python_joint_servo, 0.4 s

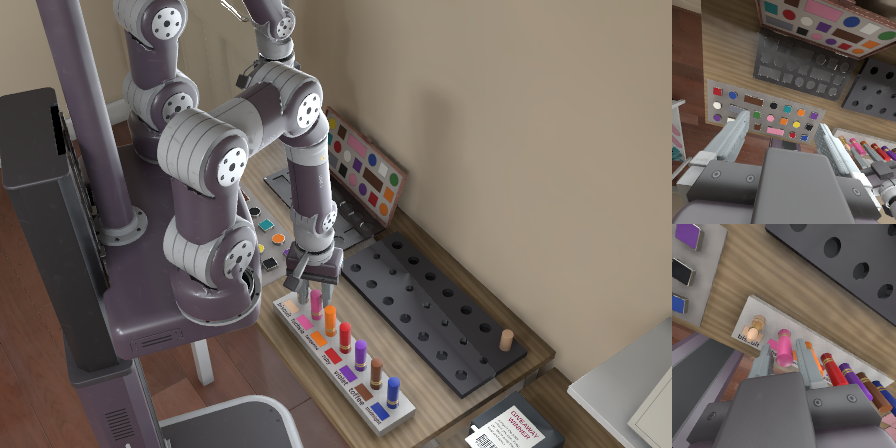R joints -34 5 76 94 2 5 -25, 253 -61 82, -1 0 -100, 84 -54 -1, 34. L joints 20 4 22 132 0 23 0, 294 275 254, 1 0 -100, 35 -94 0, 94. Torso joints 803. Base. Camera -28 -1000 1260, 23 67 -71, 94 -33 -1
right.servo_j([-0.585, 0.090, 1.334, 1.637, 0.027, 0.088, -0.443])
right.gripper.move(0.034)
left.servo_j([0.355, 0.062, 0.378, 2.299, 0.004, 0.395, -0.005])
left.gripper.move(0.094)
torso.move(0.803)
base.move(0.000, 0.000, 0.000)

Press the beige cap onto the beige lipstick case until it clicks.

right.servo_j([-0.587, 0.029, 1.302, 1.694, 0.020, 0.126, -0.434])
